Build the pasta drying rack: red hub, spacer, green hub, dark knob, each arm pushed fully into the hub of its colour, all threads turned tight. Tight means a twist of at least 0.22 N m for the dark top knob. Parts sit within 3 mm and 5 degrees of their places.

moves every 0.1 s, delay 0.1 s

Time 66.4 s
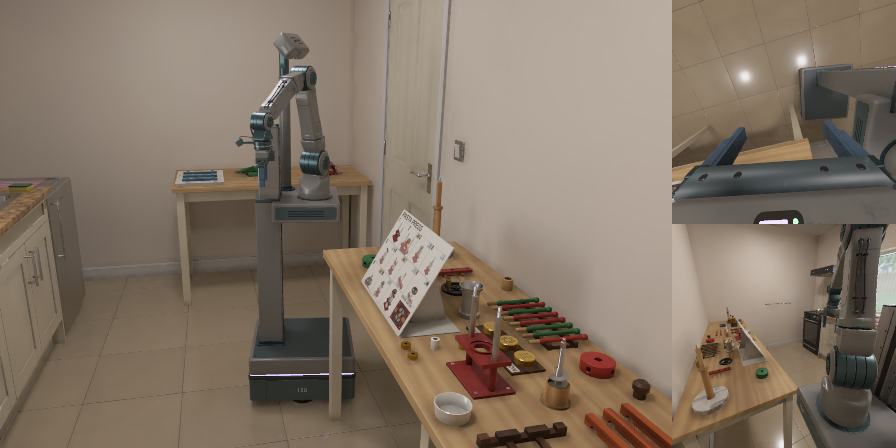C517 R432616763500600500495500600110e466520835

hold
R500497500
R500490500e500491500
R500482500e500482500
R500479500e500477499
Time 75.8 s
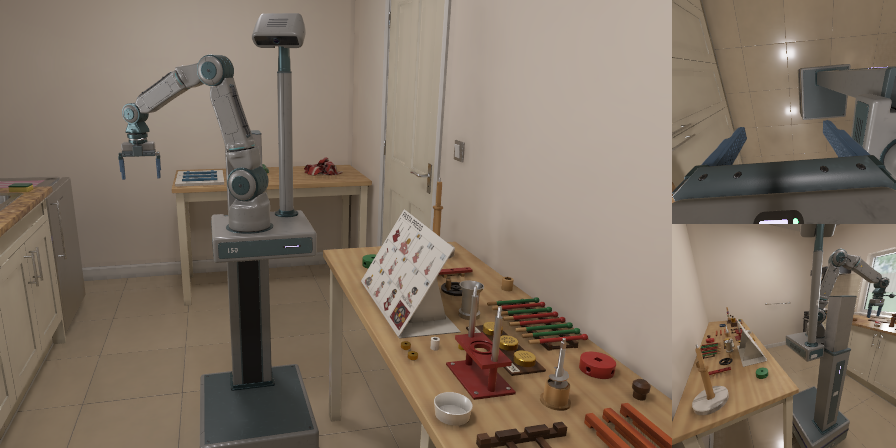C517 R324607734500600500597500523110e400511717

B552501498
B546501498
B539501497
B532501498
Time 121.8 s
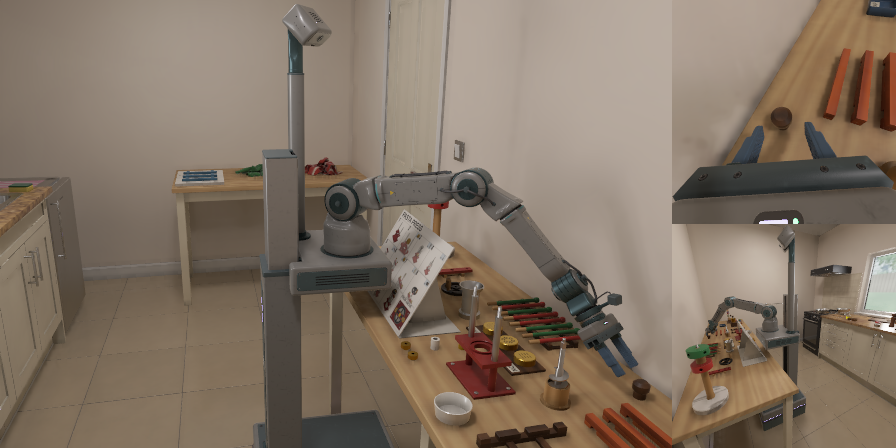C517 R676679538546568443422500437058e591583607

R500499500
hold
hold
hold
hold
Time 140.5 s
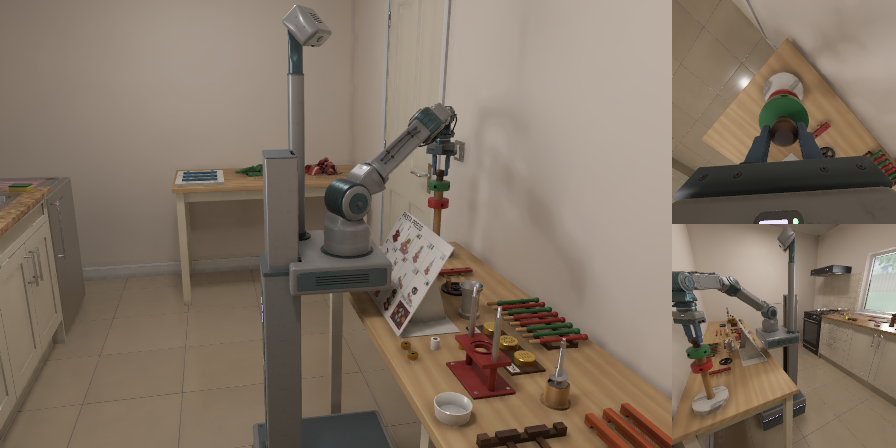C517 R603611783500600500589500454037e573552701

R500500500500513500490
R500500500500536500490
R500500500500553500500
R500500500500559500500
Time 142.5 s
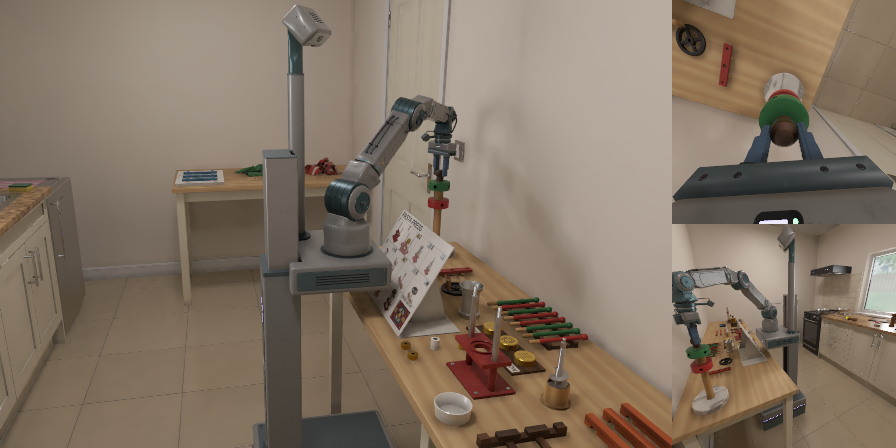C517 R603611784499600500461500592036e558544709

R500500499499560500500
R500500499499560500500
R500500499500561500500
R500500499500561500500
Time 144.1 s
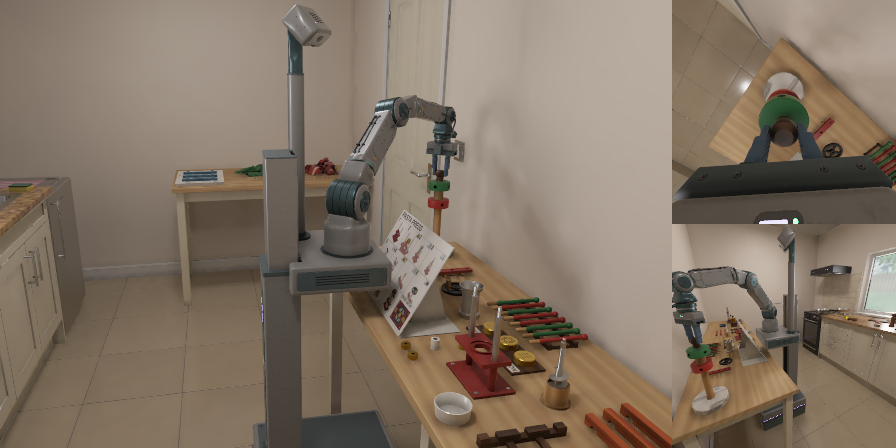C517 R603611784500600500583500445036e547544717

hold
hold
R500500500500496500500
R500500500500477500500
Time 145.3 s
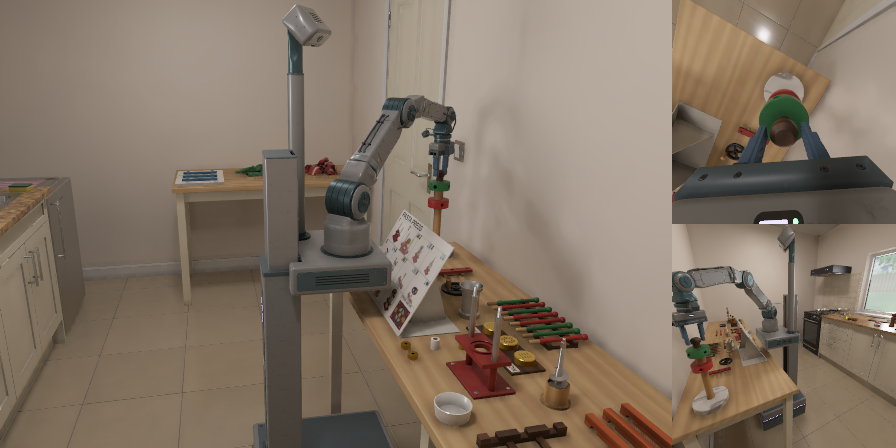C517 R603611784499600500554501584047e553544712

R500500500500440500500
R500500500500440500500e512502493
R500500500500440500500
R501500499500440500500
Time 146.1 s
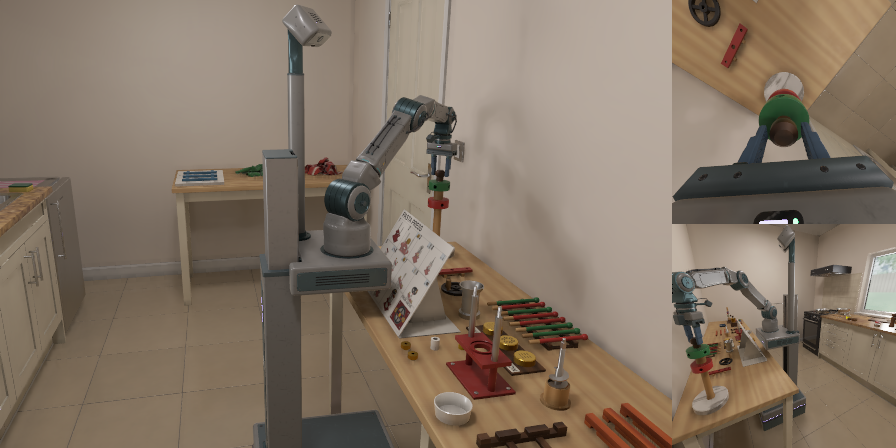C517 R603611784500600500409500542047e561545707

R500500500500440500500
R500500500500440500500
R500500500499440500500
R500500500500440500500
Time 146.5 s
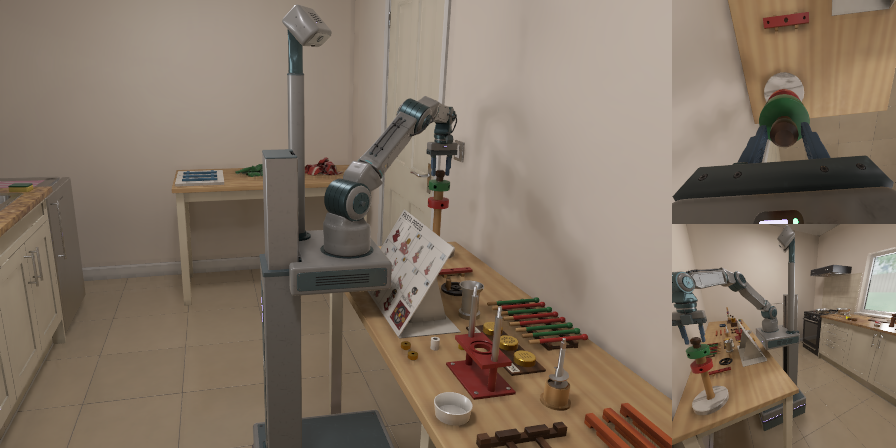C517 R603611784500600500409500459047e564546705

R500500500500440500500
R500500499500440500500
R500500499500440500500
R500500500500440500500
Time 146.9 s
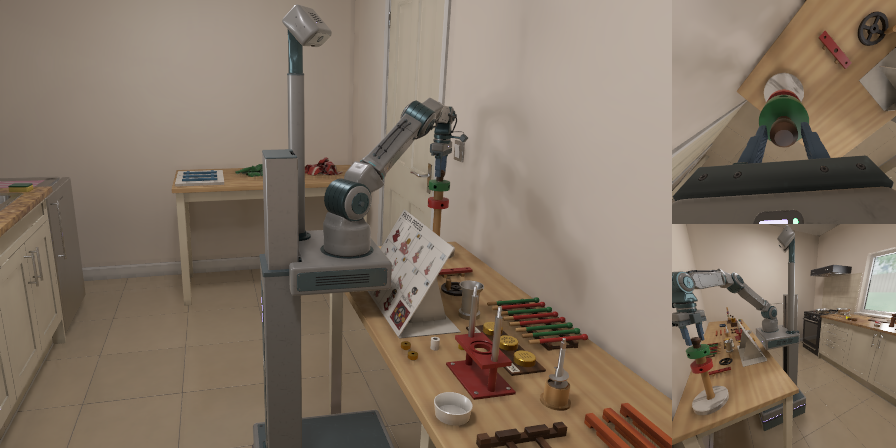C517 R603611783500600500460500408047e567548704

R500500500500440500500
R500500500500440500500e511507495
R499500500500440500500
R500500500500440500500
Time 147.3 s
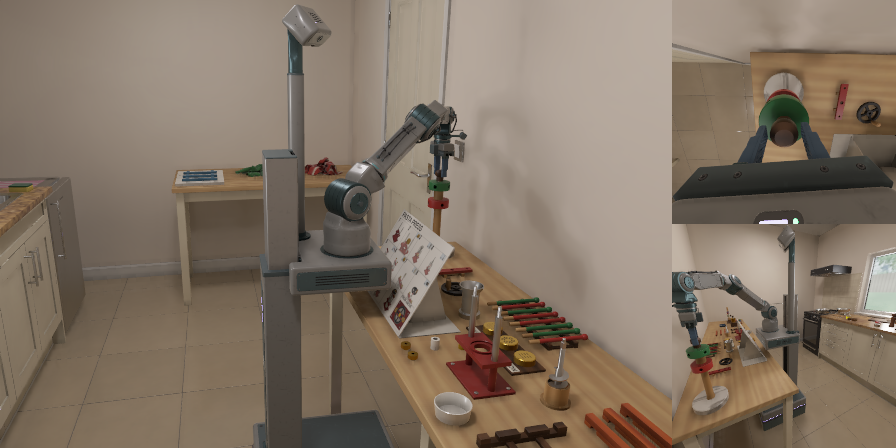C517 R603611784500600500552500414047e572551701

R500500499500443500500
R500500499500463500500
R500500500500485500500
hold
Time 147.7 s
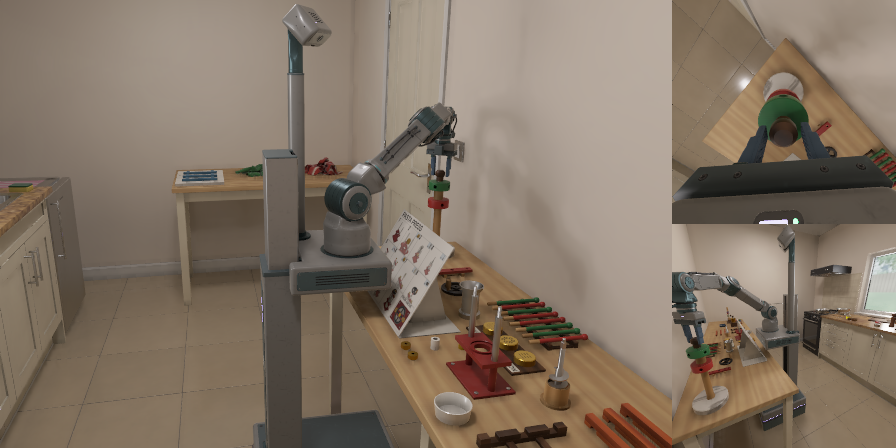C517 R603611783500600500589500454047e574552700

hold
R500500500500501500460
R500499499500500500460
R500499500500500500463
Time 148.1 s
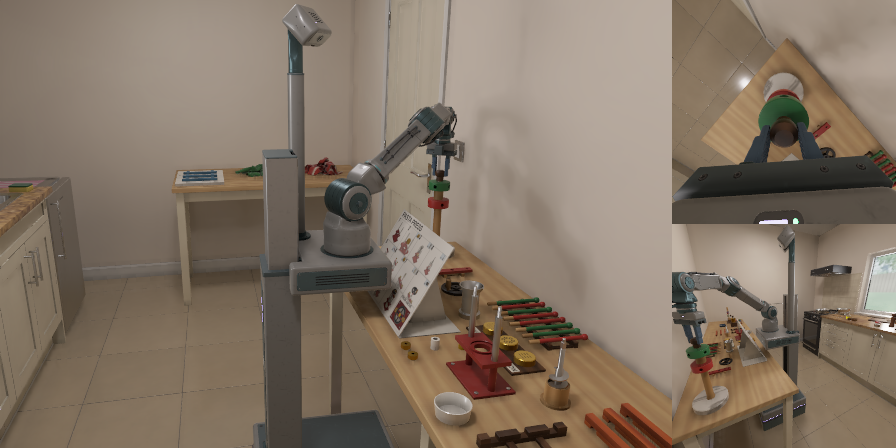C517 R603611784500600500588500453037e573552701

hold
R500499500500504500500
R500499500500524500500
R500499500500546500500
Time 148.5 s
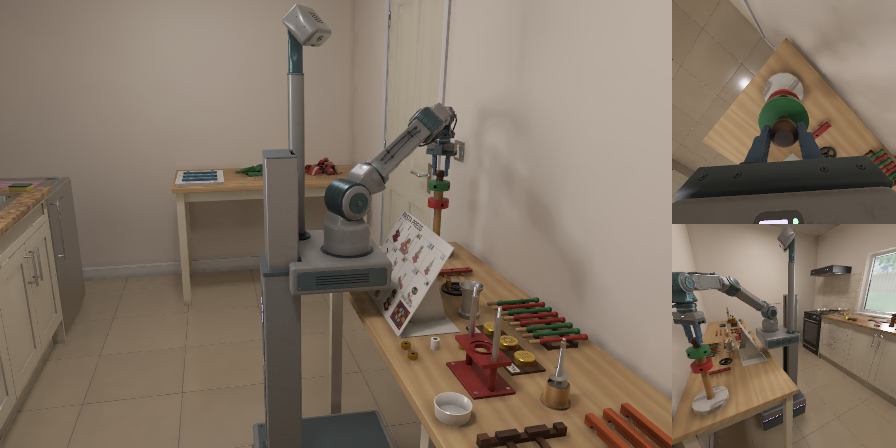C517 R603611784500600500586500449036e573552701

R500499500500557500500
R500499500500560500500
R500499500500560500500
R500499500500560500500
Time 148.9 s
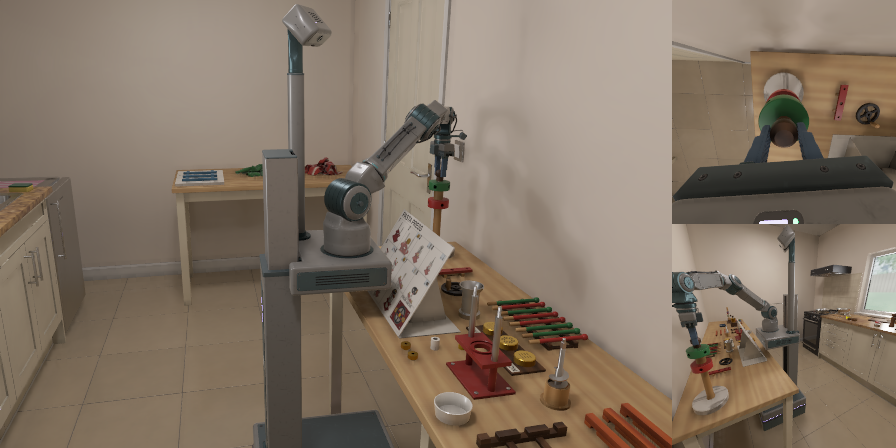C517 R603611784500600499524500403036e570550702

R500499500500560500500e494496502
R500499500500561500500
R500499500500561499500
R500499499500560499500
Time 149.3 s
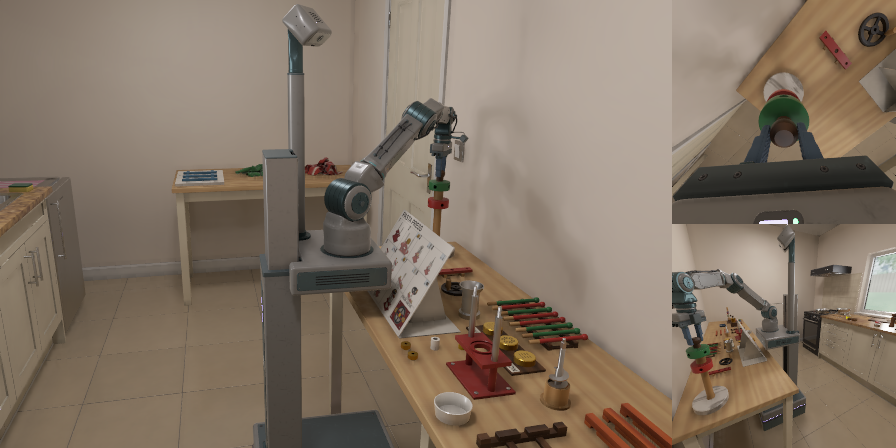C517 R603611784499600500434499425036e567547704

R500499500500560500500
R500499500500560500500
R500499500500560499500
R500499500500560499500
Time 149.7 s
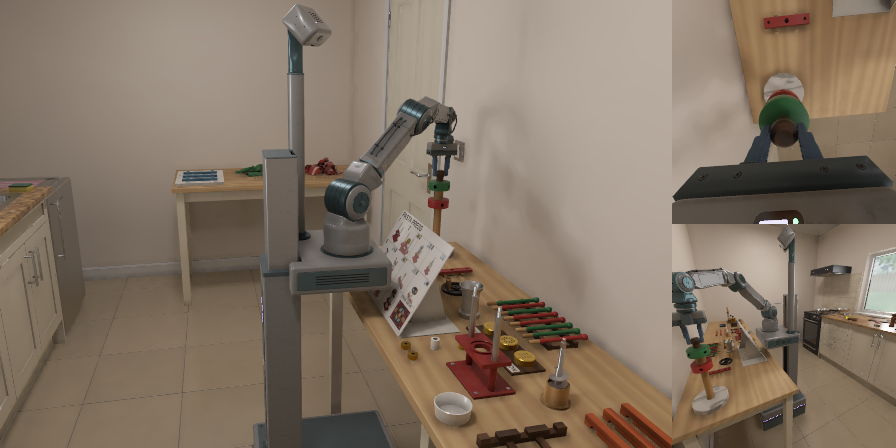C517 R603611784499600500400499499036e563546706

R500499500500561500500
R500499500500561499500
R500499499500560499500
R500499499500560500500
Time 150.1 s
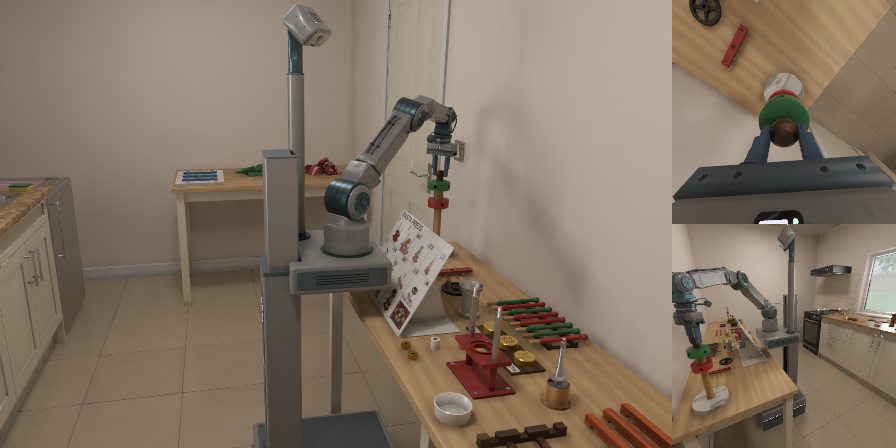C517 R603611784499600500434499575036e559544708

R500499499500560500500
R500499499500560500500
R500499500499560500500
R500499499499561500500
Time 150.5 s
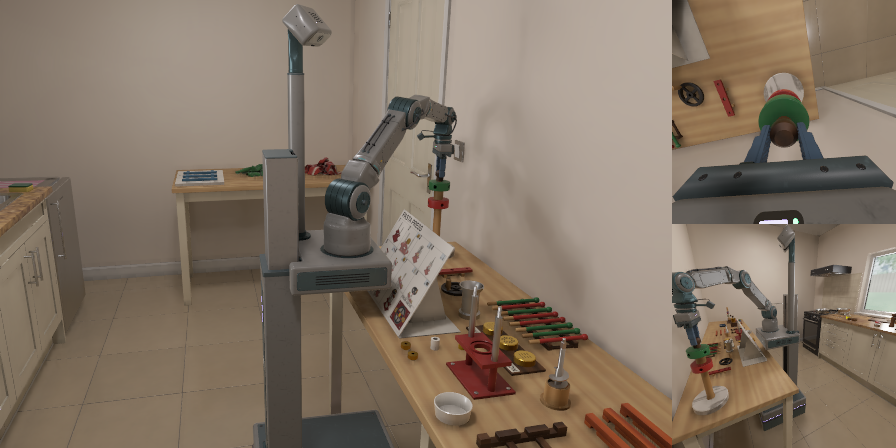C517 R603611784499600500513500599036e555543710

R500499499500561500500
R500499499499560500500
R500499499499560500500
R500499499499560500500
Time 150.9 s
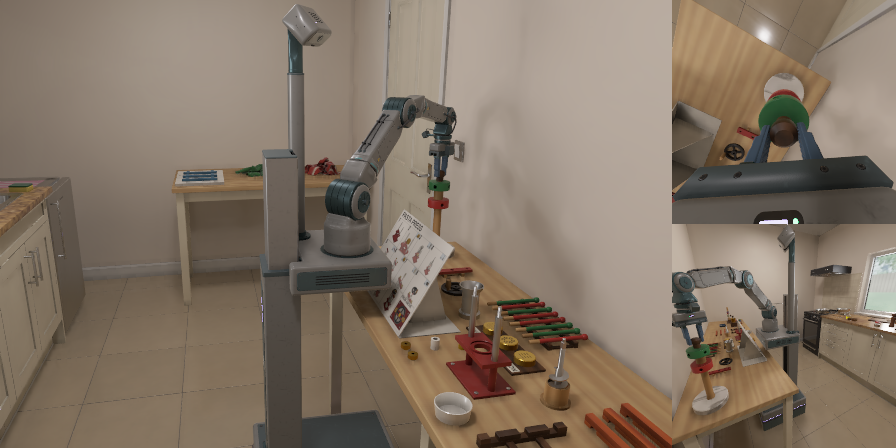C517 R603611784499600500577500564036e552543712

R500499499499560500500
R500499499500560500500
R500499499500560500500
R500499499500557500500e495502504
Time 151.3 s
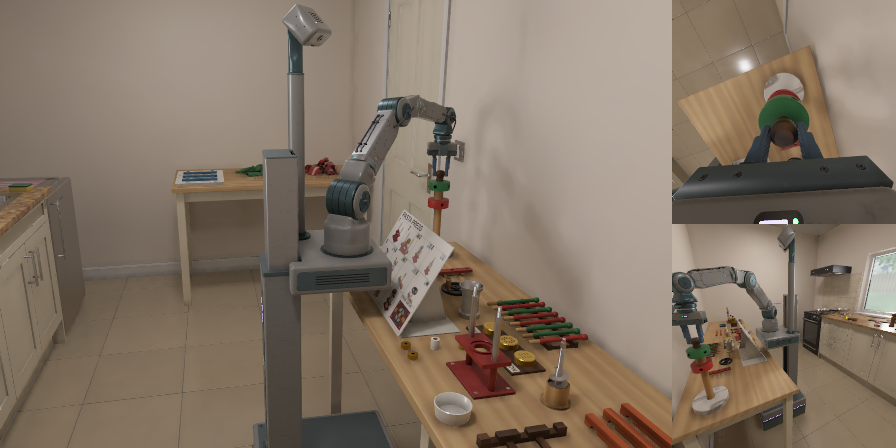C517 R603611784500600500599500485036e549544715

R500499499500537500500
R500499499500515500500
hold
hold
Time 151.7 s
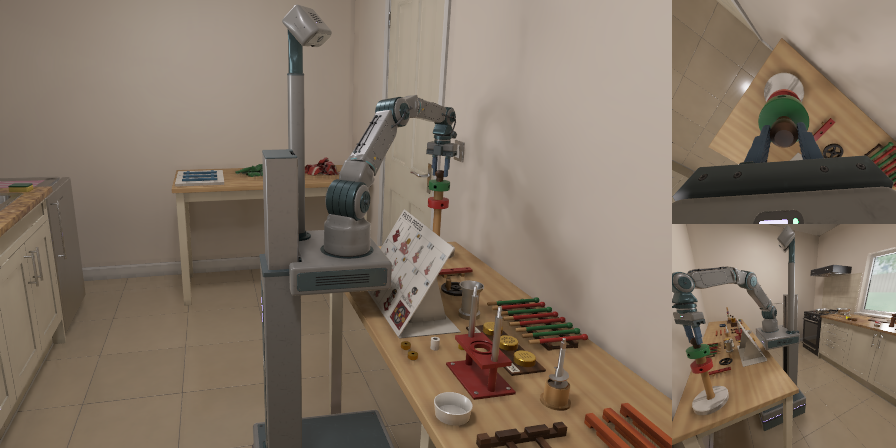C517 R603611784500600500583500444036e547544716

R500499499500500500511
hold
hold
hold
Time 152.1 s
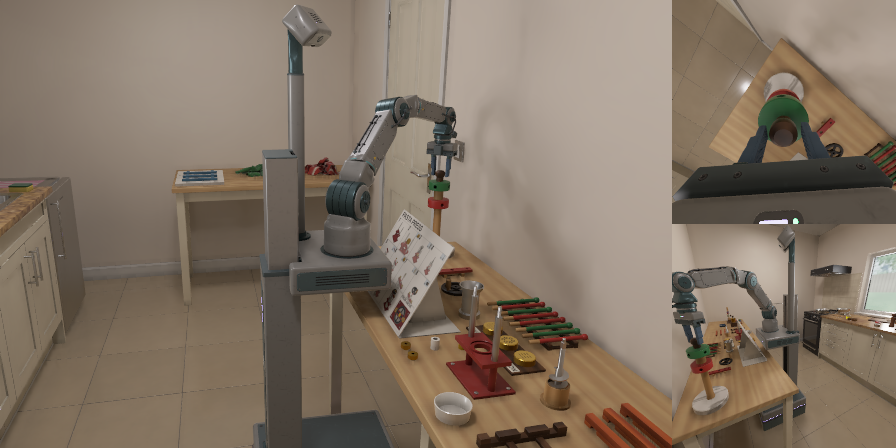C517 R603611783500600500583500444047e547544716

R500501501500496500500
R500500500500476500500
R500500500500454500500
R500500499500443500500
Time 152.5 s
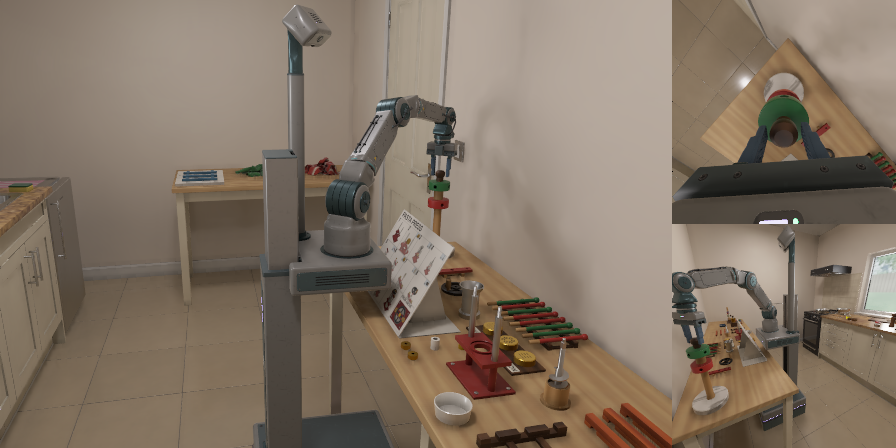C517 R603611784500600500596500473047e549544715

R500500500500440500500
R500500500500440500500
R500500500500440500500
R500500499500440500500
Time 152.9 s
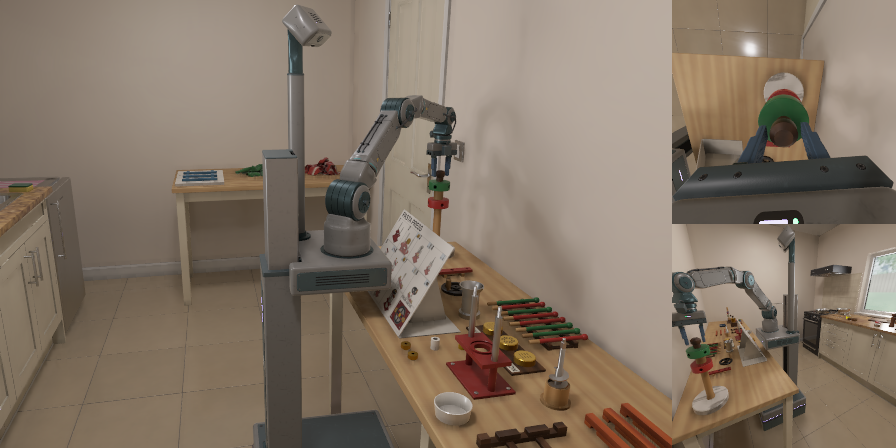C517 R603611784500600500589500545047e551544713

R500499500500440500500
R500499500500440500500
R500500500500440500500
R500501499500439500500
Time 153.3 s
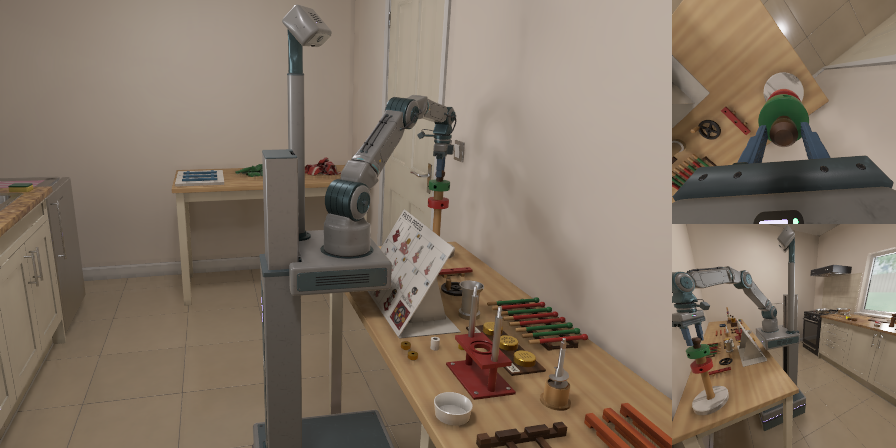C517 R603611784500600500515500599047e555544710

R500500499499440500500
R500500500499440500500
R500500500500440500500
R500500500500440501500
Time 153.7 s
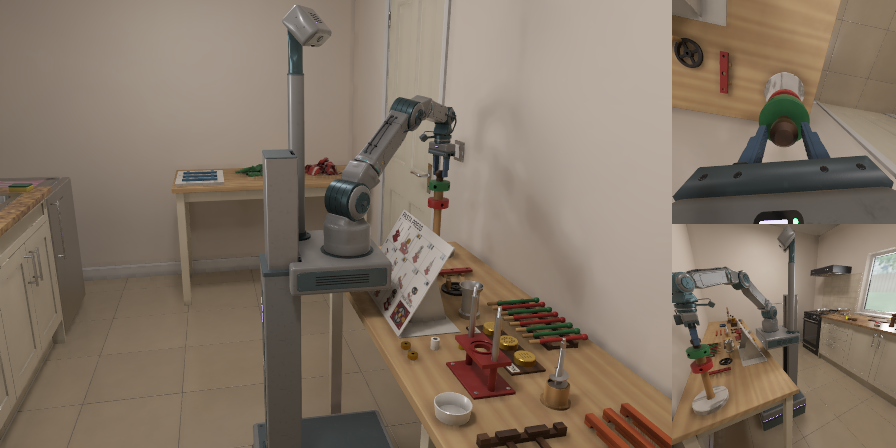C517 R603611784500600500443500582047e558544709

R500499499500440500500
R500500500500440500500
R500500500500439500500
R500500499500440500500
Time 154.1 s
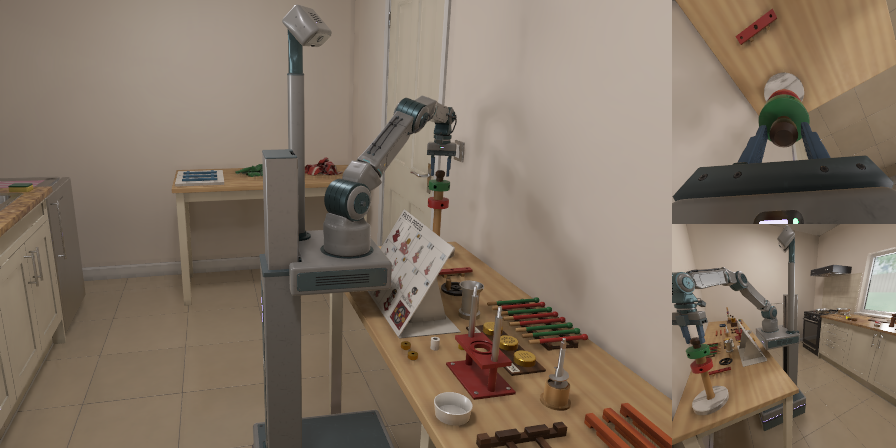C517 R603611784500600500400500501047e562546706

R500500500500440500500
R500500500500440500500
R500500500500440500500e512506495
R500500499500440500500
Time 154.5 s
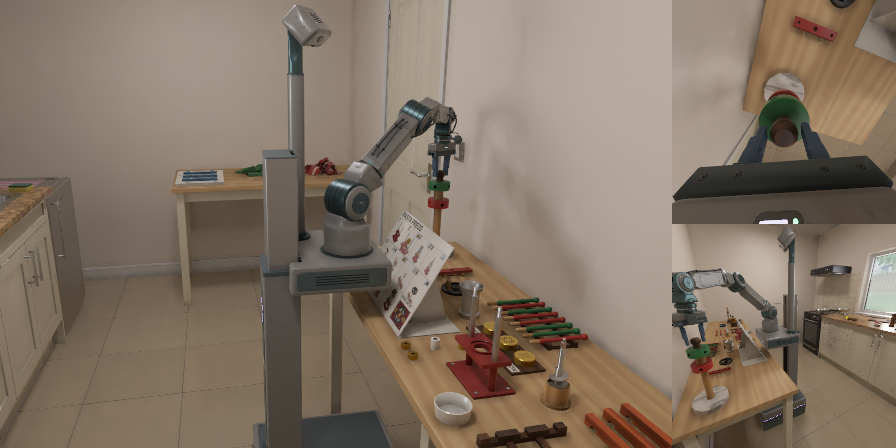C517 R603611784500600500433500426047e566547704

R500500499500440500500
R500500500500439500500
R500499500500440500500
R500500500500440500500
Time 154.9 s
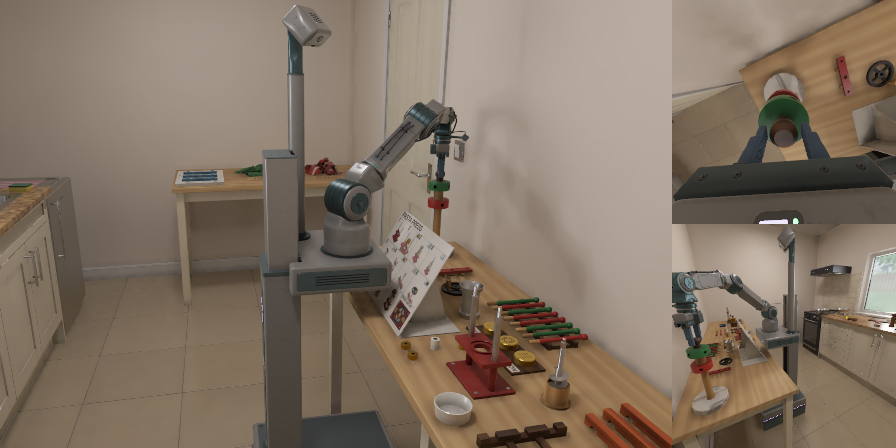C517 R603611783500600500502500400047e569549702

R500500500500440500500
R500500500500440500500
R500500500500444500500
R500500499500463500500
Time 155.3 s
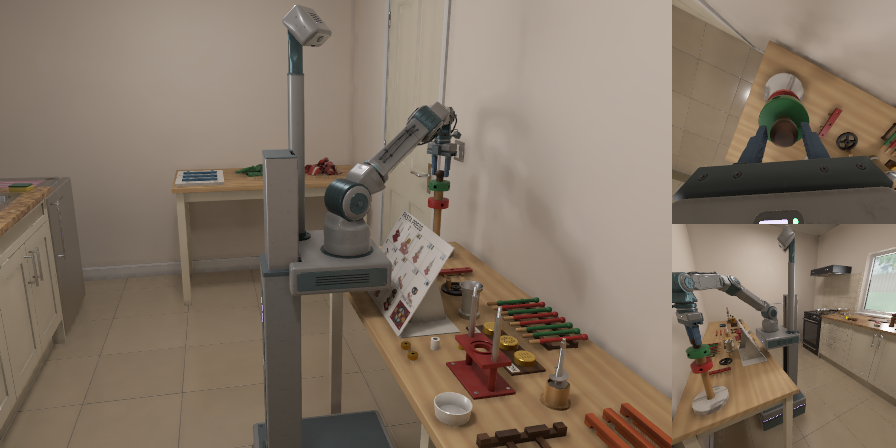C517 R603611784500600500576500435047e572551701

hold
R499499500500497500500
hold
R500500500
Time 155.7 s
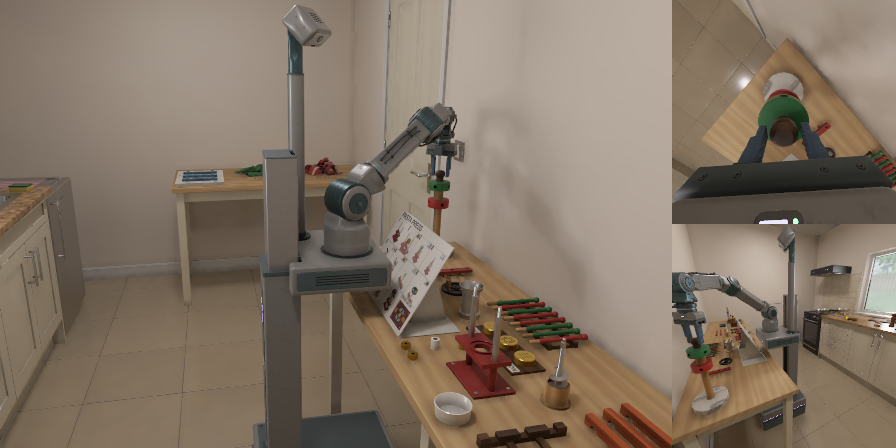C517 R603611783500600500589500454047e573552700

R500500500500501500460
R500500500500501500460
R500500500500500500460
hold
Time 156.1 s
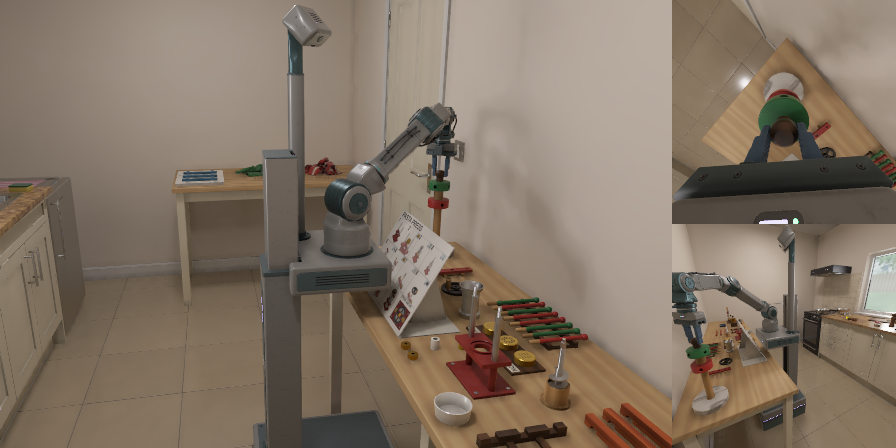C517 R603611783500600500588500453036e573552701

R500500500500504500500
R500500500500524500500
R500500500500545500500
R500500500500557500500e495496502
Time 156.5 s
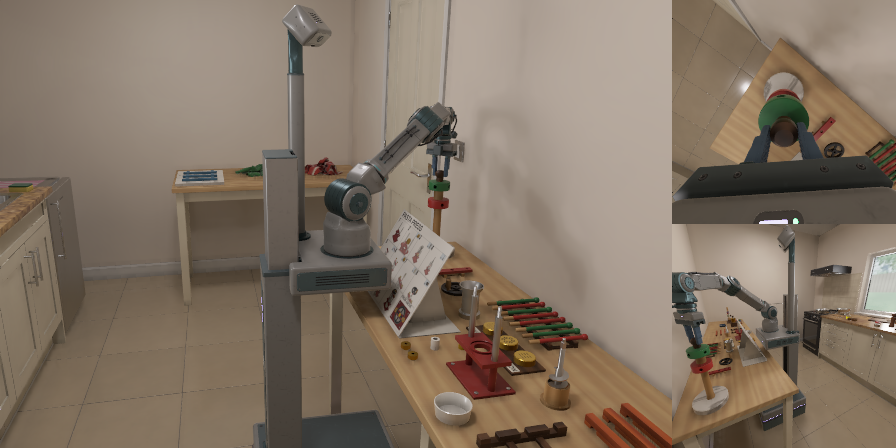C517 R603611783500600500570500428036e572551701

R500500500500560500500
R500500500500561500500
R500500500500561500500
R500500500500560500500
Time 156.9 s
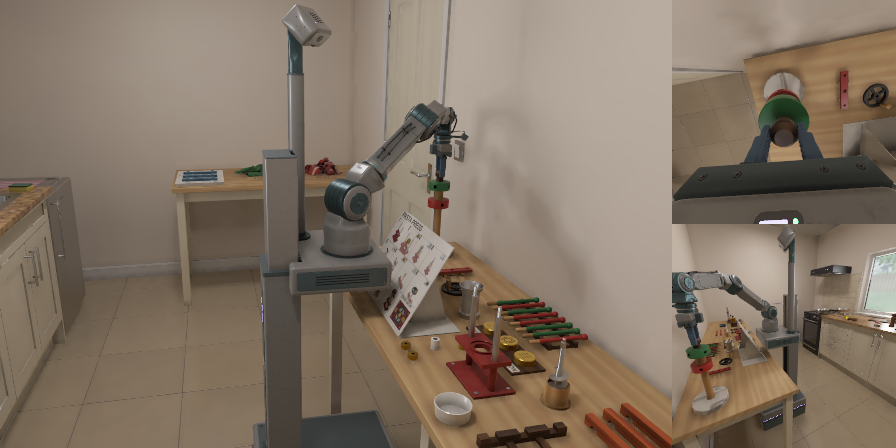C517 R603611784500600500503500400036e570550702

R500500500500560500500
R500500500500560500500
R500500500500560500500
R500500499500560499500
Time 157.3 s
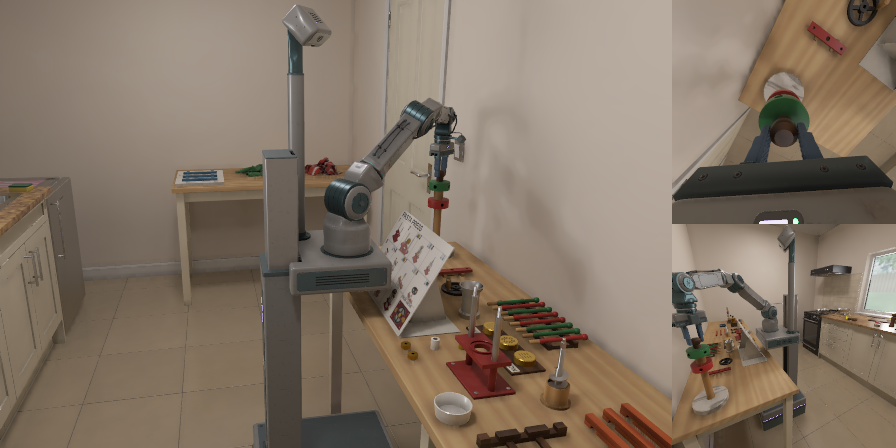C517 R603611784499600500420499440036e566547704

R500500499500560499500
R500500499500561500500
R500500499500561500500
R500500499499560500500
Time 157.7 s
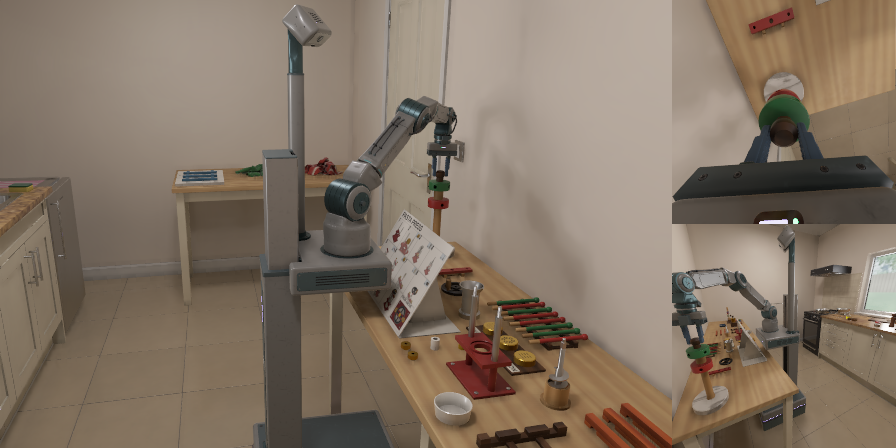C517 R603612784500600500402499521036e562545706

R500500499499560500500
R500500499500560500500
R500500499500560500500
R500500499500560500500
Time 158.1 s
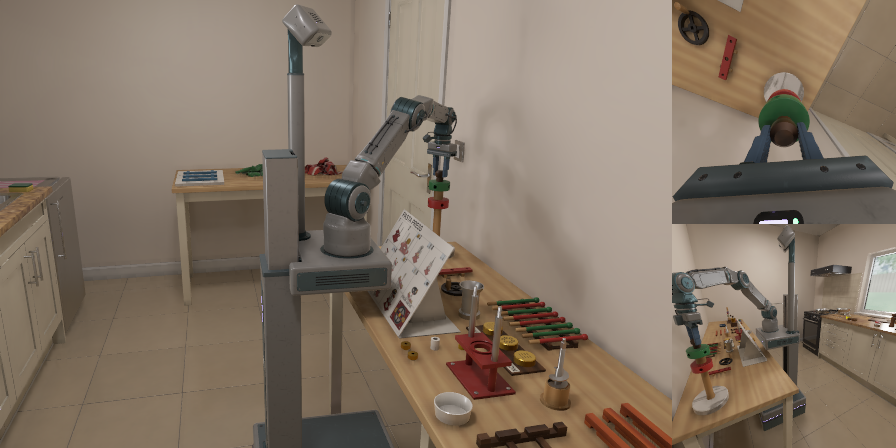C517 R603612784500600500451500587036e558544709

R500500499500561500500e494499504
R500500500500561500500
R500500500500560500500
R500500500500560500500
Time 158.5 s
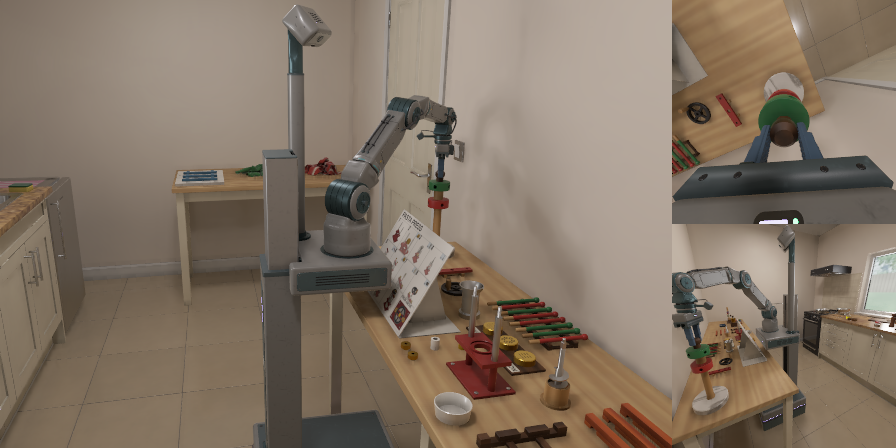C517 R603612784500600500534500594036e555544711

R500500500500560500500
R500500500500560500500
R500500500500560500500
R500500500500560500500
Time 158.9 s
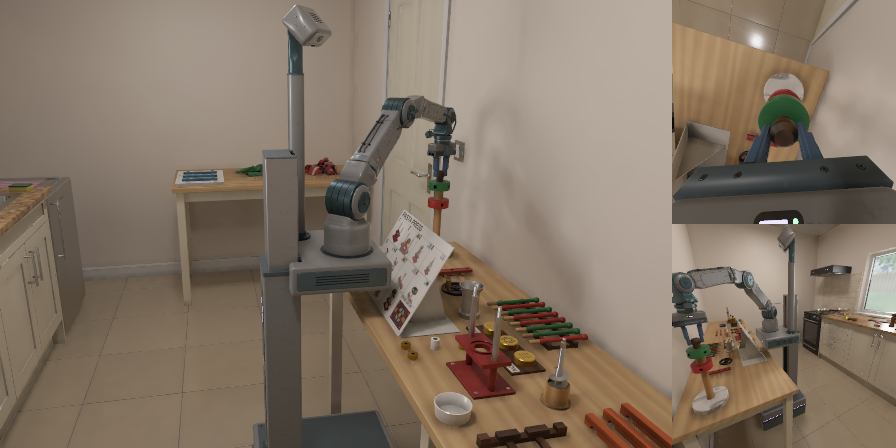C517 R603612784500600500588500547036e552544713

R500500500500561500500
R500500500500561500500
R500500500500557500500
R500500500500537500500
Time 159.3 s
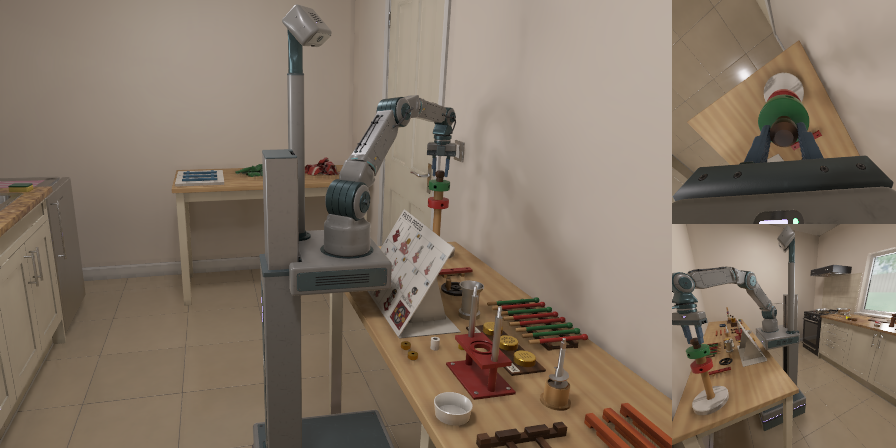C517 R603612784500600500593500465036e548544715

hold
hold
hold
R500499499500502500516
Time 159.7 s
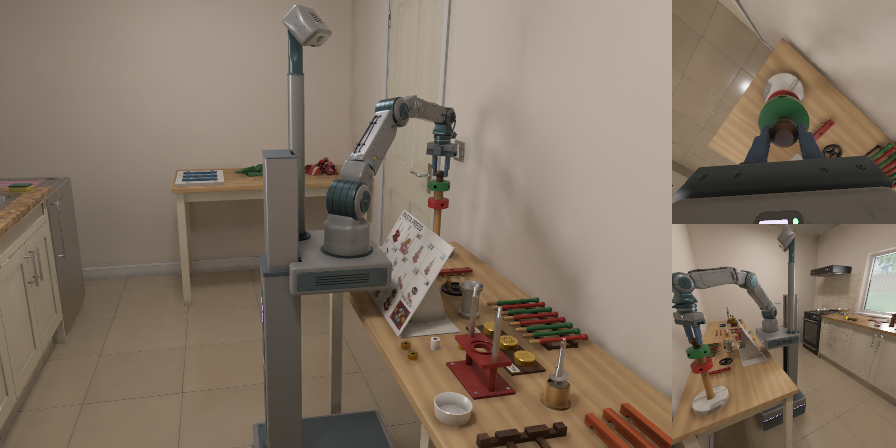C517 R603612784500600500584500446036e547544716

hold
hold
hold
R500494500
R500483500
